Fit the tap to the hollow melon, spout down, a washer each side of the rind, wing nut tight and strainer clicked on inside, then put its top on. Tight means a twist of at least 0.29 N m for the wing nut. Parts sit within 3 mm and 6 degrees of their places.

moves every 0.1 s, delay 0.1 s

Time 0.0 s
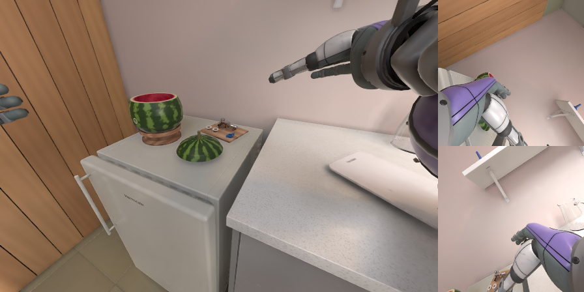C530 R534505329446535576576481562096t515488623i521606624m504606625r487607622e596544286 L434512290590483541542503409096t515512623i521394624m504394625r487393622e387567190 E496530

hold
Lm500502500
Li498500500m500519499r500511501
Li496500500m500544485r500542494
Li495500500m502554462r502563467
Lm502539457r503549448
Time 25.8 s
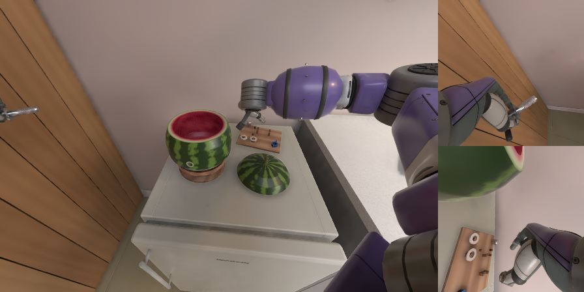C541 R536582386561571536449500586034t515513624i515581626m506544575r490540566e586530317 L372546331497600504558505418007t515468624i515437625m506455563r490457556e398517237 E467541

R500531500
R500529500
R500523500e495502503
R500515500e496501502
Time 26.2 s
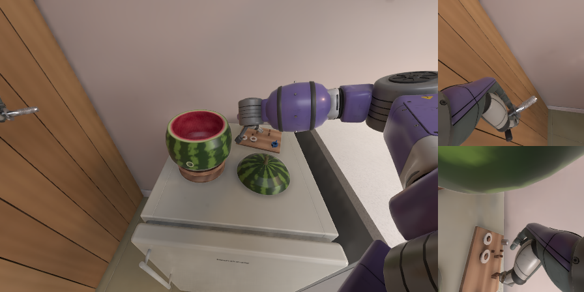C541 R536594386561570536449500586034t515513624i515581626m506544575r490540566e583533319 L372546331497600504558505418007t515468624i515437625m506455563r490457556e398517237 E467541

R500508500500501500500
hold
R500501500
hold
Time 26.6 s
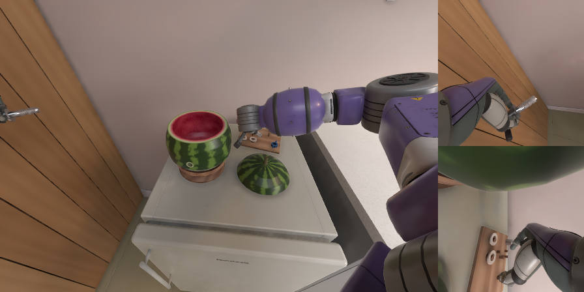C541 R536596386562570535450500586034t515513624i515581626m506544575r490540566e583534319 L372547331497600504558505418007t515468624i515437625m506455563r490457556e398517237 E467541

hold
R500505500499500502500t500505500i500496500
R501511501498500504500i500495500
R501517501497500506500t500505500i500495500
R501520501496501507500t500504500i500495500
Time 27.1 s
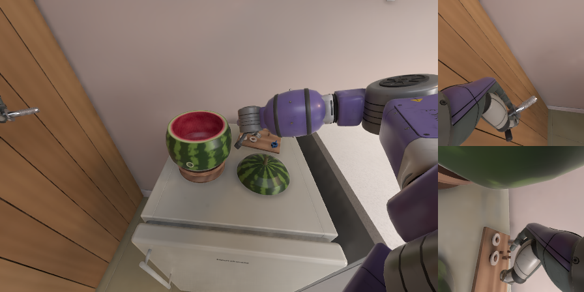C541 R536601386558574534450500586028t515517625i515576626m506544575r490540566e583535319 L372547331497600504558505418007t515468624i515437625m506455563r490457556e398517237 E467541

R501519501496501506500t500504500i500495500
R501515501497501505500t500504500i500495500
R500509501498500504500t500504500i500495500
R500505500t500504500i500494500
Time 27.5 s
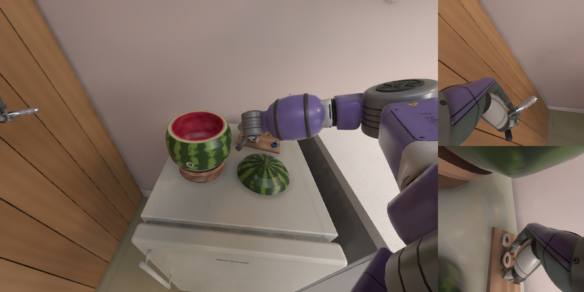C541 R536607386553579529451501587021t515521625i516571626m506544575r490540566e583536319 L372547331497600504558505418007t515468624i515437625m506455563r490457556e398517237 E467541

R500502500500500501500t499505500i499494500
R500501500t500505500i500494500
Rt500502499i500497499
Rt501506498i501493498m500500499
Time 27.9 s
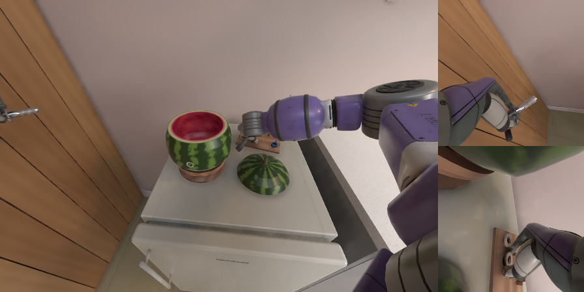C541 R536608387552580529451500587016t515524625i515567626m506544575r490540566e583537319 L372547331497600504558505418007t515468624i515437625m506455563r490457556e398517237 E467541

Rt501511498i501489497m500500497r500500497
Rt501512498i501488497
Rm500500497r500500497
Rt502513497i502488497m500500497r500500497
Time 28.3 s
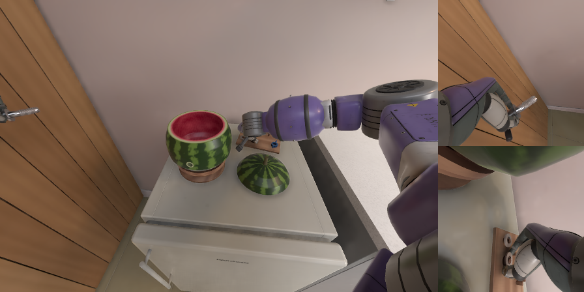C541 R536608386552580529451500587015t515525624i515566625m506544572r490540563e583537319 L372547331497600504558505418007t515468624i515437625m506455563r490457556e398517237 E467541

Rt502512497m500500497
Rm500500497r500500497
R500500500 L501500500
R500498500t501512497m500500497r500501497 L505499499
R499495498499500502500 L512499498499501499500
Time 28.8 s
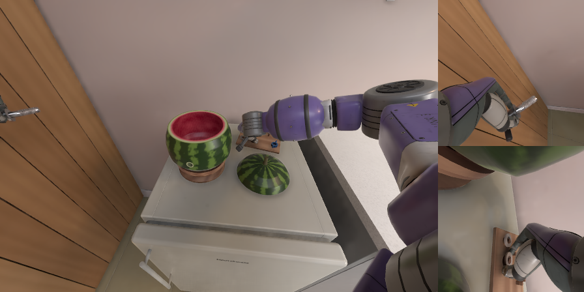C541 R536608386552580529451500587015t515525624i515566626m506544568r490540559e583537319 L372547331497600504558505418007t515468624i515437625m506455563r490457556e398517237 E467541

R498487494497500505500t500510498i501489497m500500497r500501498 L524497497499501497500
R496478489495501508500t500506499i501493498m500500497r500501499 L537495496499502495500
R492469482493501511500t500505499i501494498m500500499r500501500 L547494494498503493500
R489463475492501513500i501494499m500500501r500500502 L551494493497503492500
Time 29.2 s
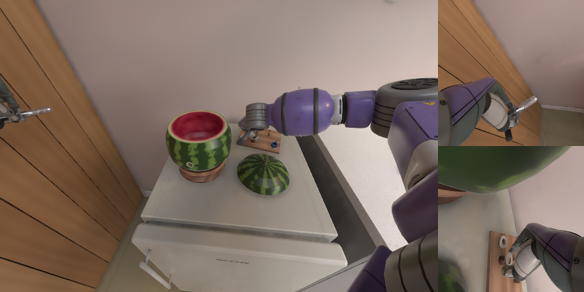C541 R534600382544587523452501587016t515525624i515566625m506544564r490542557e588534316 L386546330503600502555500417007t515468624i515437625m506455563r490457556e397517235 E467541

R485458470491502516500t500507499m500500502 L555494493497503492500
R484458468490502516500t500508498i501492498e510495491 L555495493497503492500e503493503
R482457467489502517500t500509498i501491497m500501500r500501499e514490489 L556494493497504491500
R481458467489502517500t501510498i502489497m500501498 L556494493497504491500
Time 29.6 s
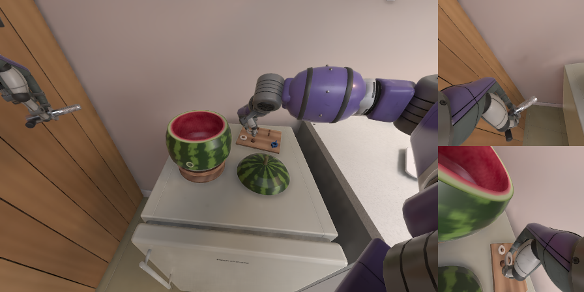C541 R527585370526596512453502588015t515525624i515566626m506544566r490542558e594531311 L406544327513599498552492415007t515468624i515437625m506455563r490457556e398515236 E467541

R480458468489502518500t501511498i502489497r500501498 L556493494497503492500
R479460468488502517500t501512497i502488497 L556496493497503493500
R478458470489502517500m500500499 L555495493497503493500
R477458471489502517500 L555495493497503493500
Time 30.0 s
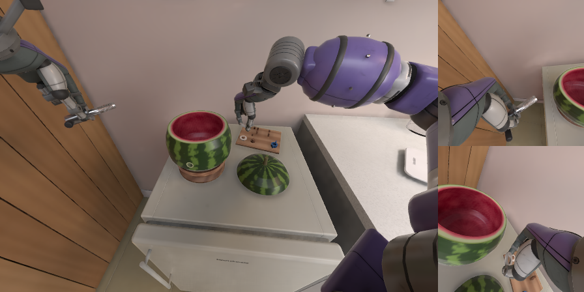C541 R517566355499600495455504589015t515525624i516566625m506545563r490543556e598528308 L433541324524597493546483413007t515468624i515436625m506455563r490457556e401513240 E467541

R478458470489502517500 L556495493498502494500
R479458471489502517500 L556494493498502494500e514492514
R480458471489502517500 L555494492498502495500e515492514
R481460471489501517500 L553495492498502495500e518493517
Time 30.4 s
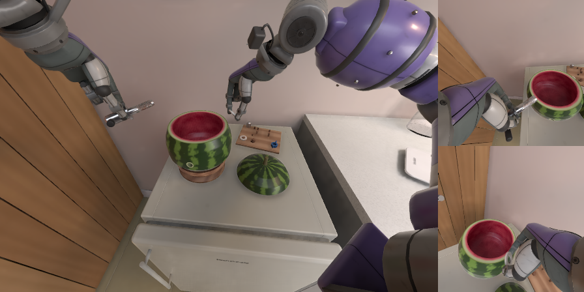C541 R508548342475595480456507590015t515526624i516566625m506545563r490543556e598526307 L456539321532594490542476412007t515468624i515436625m506455563r490457556e407510246 E467541

R483462472490501516500e502492497 L551495493499502495500e519493516
R486467475491502514500 L546496495499502495500
R488474479493502511500t501510498i501489497 L537496496499502495500
R489482484495501508500t501506499i501493498 L528497497499502496500
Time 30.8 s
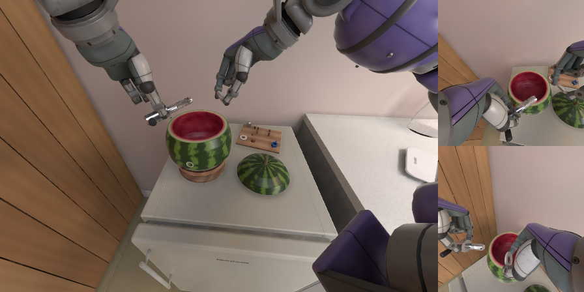C541 R501534331457585470457510590015t515525624i515566625m506545563r490543556e599523306 L476537319537592487537472412007t515468624i515436625m506455563r490457556e414508253 E467541

R492489490497500506500t501505499i501494499m500500502r500500501 L517498499499501497500
R495495495r500499502 L510498500
R498498498499500501500i500494499m500499503 L504499500
Rr500499502
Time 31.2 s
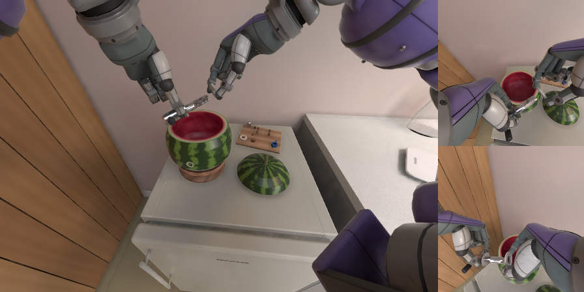C541 R498530328453582467456510589016t515525624i516566626m506545565r490542558e599523306 L481536318540591486536471411007t515468624i515436625m506455563r490457556e416508254 E467541

hold
hold
hold
R500501500500500501500
R500502499
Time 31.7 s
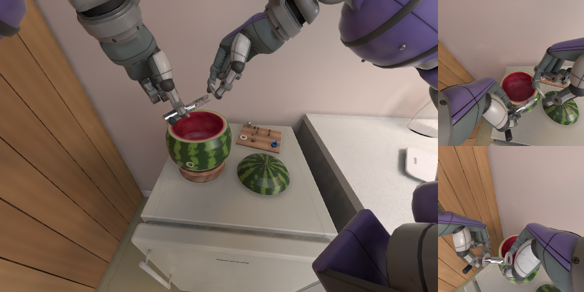C541 R498530328452581467456510589015t515525624i515567626m507544566r490542559e599522306 L481536318540591486536471411007t515468624i515436625m506455563r490457556e416508254 E467541

R499503498499500501500
R498504498499500501500
R497504498499500502500
R496504498499500502500
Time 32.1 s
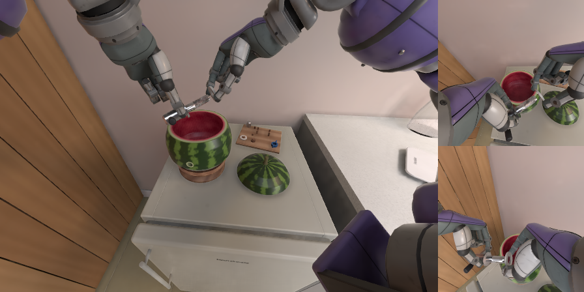C541 R497532327451580466456511589015t515525624i515567626m507544566r490542559e599523306 L481536318540591486536471411007t515468624i515436625m506455563r490457556e416508254 E467541

R494504497
R493504496t499505499m500500501
R491504495
R490504495
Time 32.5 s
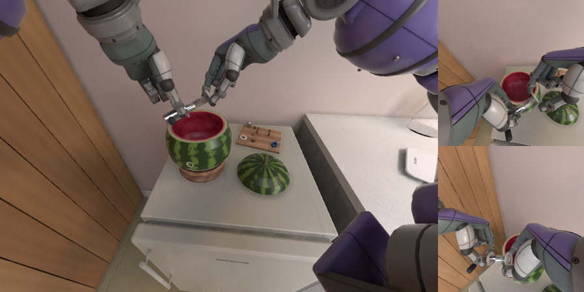C541 R495533325450579466456511589015t515525624i515567626m507544566r490542559e599523307 L481536318540591486536471411007t515468624i515436625m506455563r490457556e416508254 E467541

R490503495
R490503495
R493502496
R495502497
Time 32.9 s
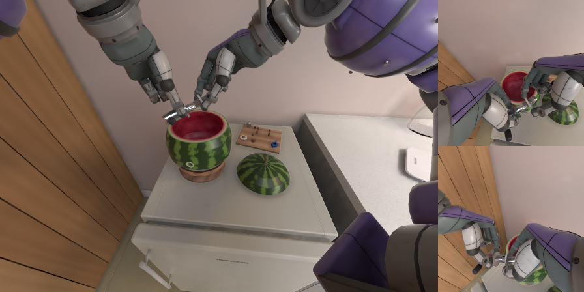C541 R491535323450579465456511589015t514525624i515567626m507544567r490542559e596522309 L481536318540591486536471411007t515468624i515436625m506455563r490457556e416508254 E467541

hold
hold
hold
R500500500t500503499i500496499
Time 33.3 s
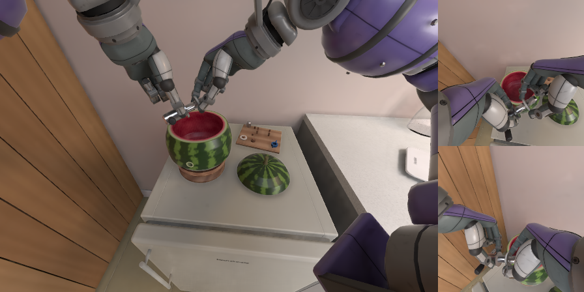C541 R490535323450579465456511589015t514525624i515567626m507544567r490542559e596522309 L481536318540591486536471411007t515468624i515436625m506455563r490457556e416508254 E467541

R499500499t500501500i500499500
Rt500499500i500501500
R499500499t500498500i500502500
Rt500498500i500502500
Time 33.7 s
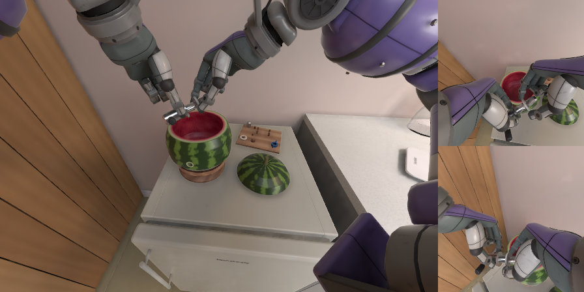C541 R490535323450579466456511589017t514524624i515568626m507544567r490542559e595522309 L481536318540591486536471411007t515468624i515436625m506455563r490457556e416508255 E467541

R501499501t500497500i500503500
R503495502t500492500i500509500m500500502r500499503
R506491504t501489500i500512499m500499504r500499505
R510487507t501493500m500500505r500499505 L500500500499500499500
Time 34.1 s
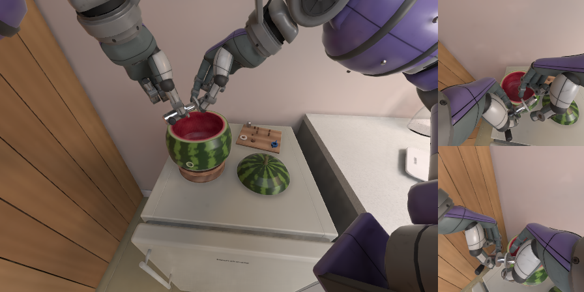C541 R491533323450579466456511589029t514516624i515577626m507543569r490541562e596522309 L481536318540591486536471411007t515468624i515436625m506455563r490457556e416508254 E467541

R513484509501499500500i500504500m500500505 L499502499
R516487514502499498500r500500502 L498506498497498497500
R517495519504498495500 L496510498494496495500
R516509524507497492500 L495514498491494492500
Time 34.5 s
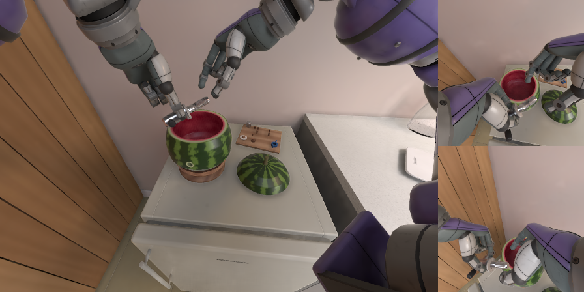C541 R496528328452581467455510589035t515513624i515581626m507543574r490540565e597522308 L481538318543589484536467413007t515468624i515436625m506455563r490457556e416509254 E467541

R515521528510495489500 L495514498489492490500
R514530529511495487500 L496511499488491488500
R513534529512495486500 L498508500487491488500
R511534527512495486500 L498507500487492489500e499510502
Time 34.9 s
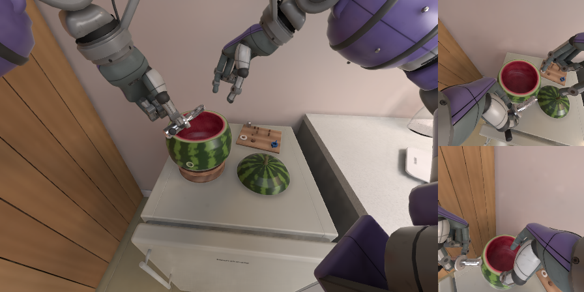C541 R504540341470593478450504586035t515513624i515581626m507543574r490540566e597524308 L479543317560576476539446426007t515468624i515436625m506455563r490457556e413516255 E467541

R510533525512495486500e498501502 L498506500487492489500e498509501
R510530523512495486500 L497508499487491488500e496511499
R508525520512495487500 L497510498487492488500e495514498
R508525518512494486500 L496516496487492488500e493519497
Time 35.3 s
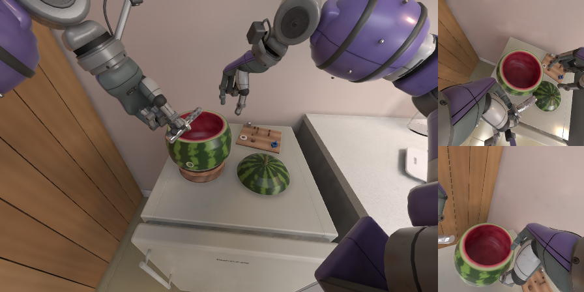C541 R508553352490599492444500583035t515513624i515581626m507543574r490540566e596524310 L479546316575560471536427443007t515468624i515436625m506455563r490457556e412521255 E467541

R507522517513494486500 L496519495487492488500e492523496
R508522517512495487500 L495524494487491489500
R509524519512495487500 L495527493488491489500
R511527523512495486500 L495531492488491488500
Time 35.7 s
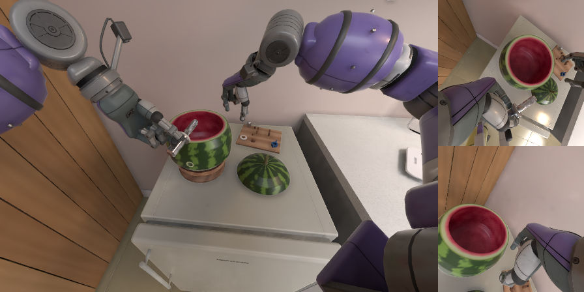C541 R513562360509599510437498578035t515513624i515581626m507543574r490540566e594526311 L478554314587541472529412461007t515468624i515436625m506455563r490457556e408531252 E467541

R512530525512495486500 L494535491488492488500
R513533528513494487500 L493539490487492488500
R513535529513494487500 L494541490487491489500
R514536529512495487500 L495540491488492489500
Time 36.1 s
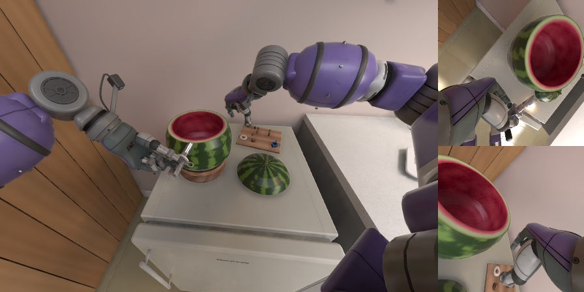C541 R518575372526592529430497572035t515513624i515581626m507543574r490540566e593529312 L476569310595520478516403481007t515468624i515436625m506455563r490457556e405545246 E467541

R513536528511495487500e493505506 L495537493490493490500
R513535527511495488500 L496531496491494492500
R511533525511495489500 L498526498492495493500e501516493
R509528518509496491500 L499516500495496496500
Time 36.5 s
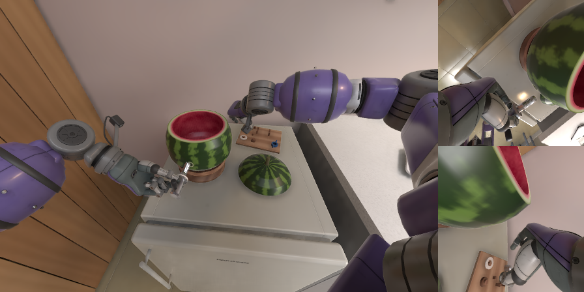C541 R523588383537582543426499567035t515513624i515581626m507543574r490540566e590531314 L474581308599507484506400494007t515468624i515436625m506455563r490457556e404554242 E467541

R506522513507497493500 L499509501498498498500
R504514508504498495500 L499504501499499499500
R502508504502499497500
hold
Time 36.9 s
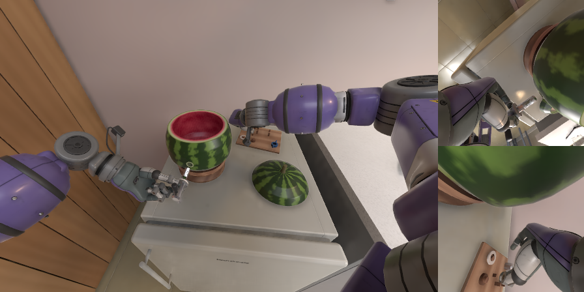C541 R526596388543574551423501564035t515513624i515581626m507543574r490540566e587534316 L474585309599503487502400498007t515468624i515436625m506455563r490457556e405557241 E467541

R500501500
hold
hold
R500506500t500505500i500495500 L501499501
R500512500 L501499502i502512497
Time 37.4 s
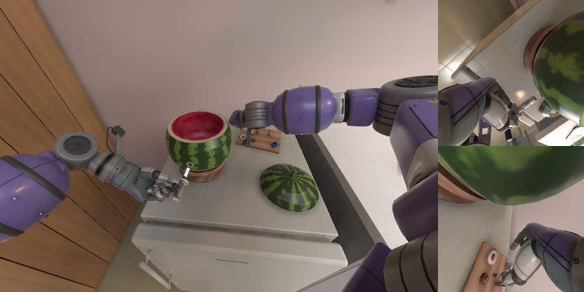C541 R526596388543574551423501564034t515513624i515581626m507543574r490540566e587534316 L474585309599503487502400498007t515468624i515436625m506455563r490457556e405557241 E467541

R500518500500500501500t500505500i500495500 L501500504500501501500
R499521500t500504500i500494500 L501500506501502501500
R500520501t500503500i500494500 L502499508
R499515501t500503500i500494500 L502499508
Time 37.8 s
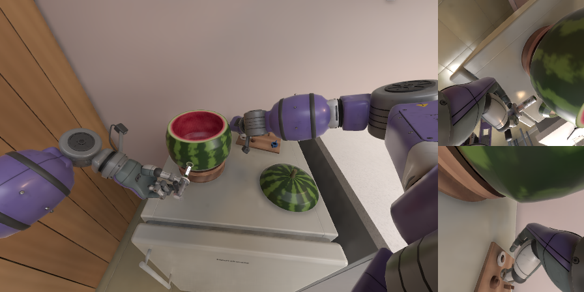C541 R526605388543575551423500564024t515519624i515572626m507543574r490540566e585537318 L475584311599504485503400497007t515467624i515436625m506455563r490457556e406556244 E467541

R499509500t500504500i500494500 L502500508t501489497i502513496
R500505500t500504500i500494500 L501500507
Rt500504500i501494500 L501500504
R500501500t500504500i501493500 L501500502
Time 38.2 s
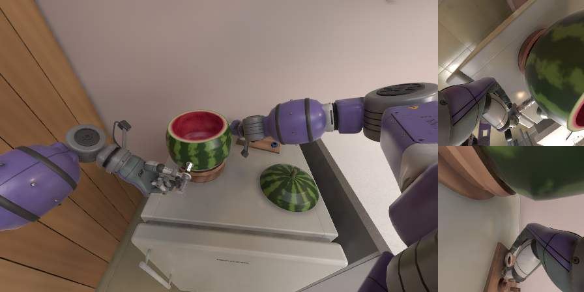C541 R526607389543575551423500564017t515523624i515567626m507543574r490540566e584538318 L475584314599504485503400497007t515468624i515436625m506455563r490457556e408556246 E467541

Rt500503500i500496499 L500500501
Rt501508498i501492497m500500498r500500498
Rt501513497i502488496m500500497r500500497
Rt501514497i502488496m500500497r500500497
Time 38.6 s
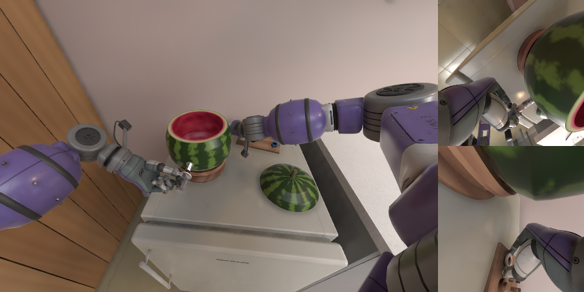C541 R526607389543575551423500564015t515524624i515564625m507543572r490540564e584538318 L475584314599504485503400497007t515468624i515436625m506455563r490457556e408556247 E467541

Ri502487497m500500497r500500497
Rm500500497r500500497
Rt502514497m500500497
Rm500500497r500501497
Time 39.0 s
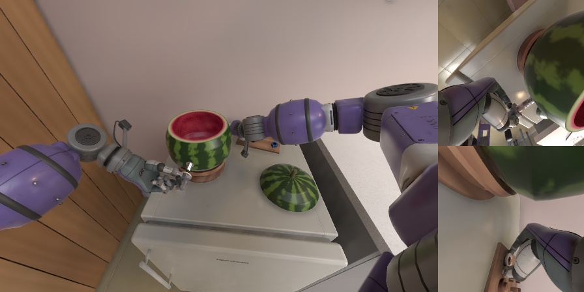C541 R525607389543575551423500564015t515524624i516564626m507544568r490541560e584538318 L475584314599504485503400497007t515468624i515436625m506455563r490457556e408556247 E467541

hold
R500499500m500500497r500501497 L500500502
R499495499498499501500 L501500503
R497487497495499501500m500500497r500501498 L502499506
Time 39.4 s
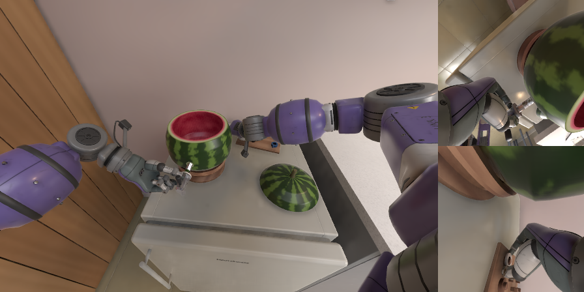C541 R525607388542575551423500564015t515524624i516564626m507544565r490542557e584538318 L475584314599504485503400497007t515468624i515436625m506455563r490457556e409556247 E467541

R495479494492500502500 L502499509500500501500
R492471490488499503500 L502500512
R489466488484499504500i501487496m500501499r500501500e501482500 L502500514500500501500
R487462486482498504500e497480502 L502500514500501501500
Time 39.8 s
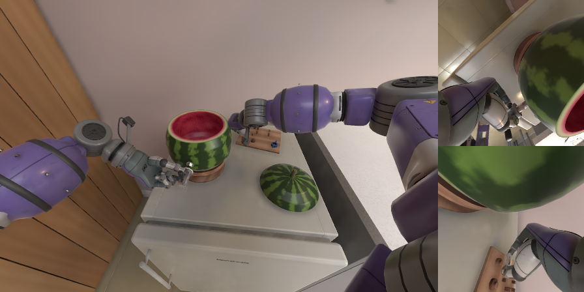C541 R522596384539584539422508562015t515524624i515564626m507544563r490543556e586532317 L476584319599505485504400497007t515468624i515436625m506455563r490457556e412555251 E467541

R485459484481498504500 L502499512
R485459484480498504500 L501500509500500501500
R484458484480499504500 L501500506
R483458485480499504500 L500500503
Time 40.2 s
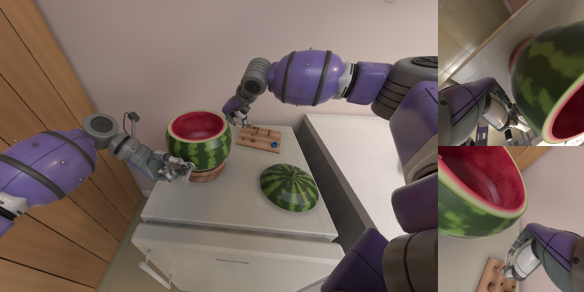C541 R517582378534592518419518557016t516524624i515564626m507545563r490543556e585527318 L477584323599506484505400497007t515468624i515436625m506455563r490457556e416554255 E467541

R482458485480499504500
R481461484481499504500 L500500501
R478464483480499505500
R475475481481498505500e475487509
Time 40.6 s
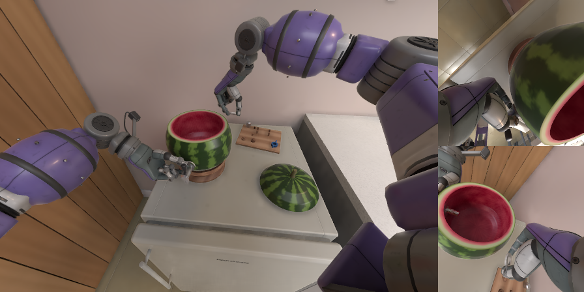C541 R508564369527596489417529548016t516524624i515564626m507545563r490543556e575520322 L477584324599506484505400497007t515468624i515436625m506455563r490457556e416554256 E467541

R472485479480498504500
R471499477481499504500
R470511475480499504500 L500500500
R472519475481499504500
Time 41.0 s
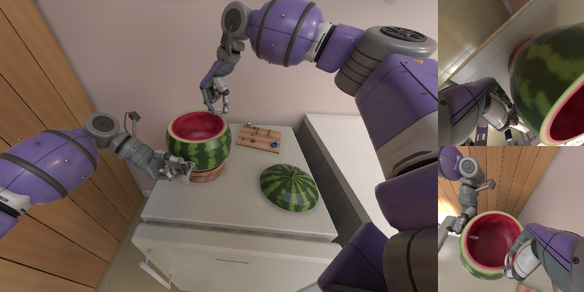C541 R496562358523590464414536536016t516524624i515564626m507545563r490543556e565519325 L477585324599506485505400497007t515468624i515436625m506455563r490457556e417554256 E467541

R473524475481499504500
R476528476481499504500
R478531478481499504500e483519505
R482532482483499503500e485519503
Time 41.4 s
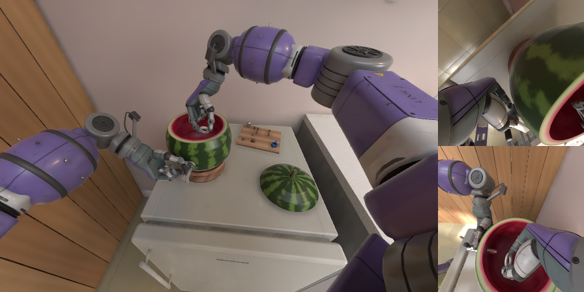C541 R487570349520580443412540525016t516524624i515564626m507545563r490543556e559525327 L477585324599506485505400497007t515468624i515436625m506455563r490457556e417554256 E467541

R486531486486499503500e484520504
R491526491489500502500
R495519495492500502500
R498513497
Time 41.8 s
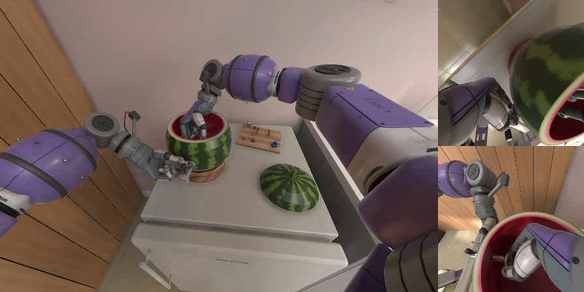C541 R481581343518568429410541517016t516524624i515564626m507545563r490543556e553533329 L477584324599506485505400497007t515468624i515436625m506455563r490457556e416554255 E467541

R499507498498500501500
hold
R500501500
hold
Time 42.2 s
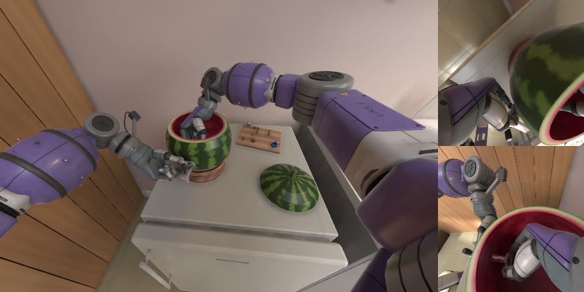C541 R481584342517566427410540516016t516524624i515564626m507545563r490543556e552535329 L477584324599506485505400497007t515468624i515436625m506455563r490457556e416554255 E467541

hold
R500500500
R500500499
R499500498500499500500
R499500497
R498500496
R499500494
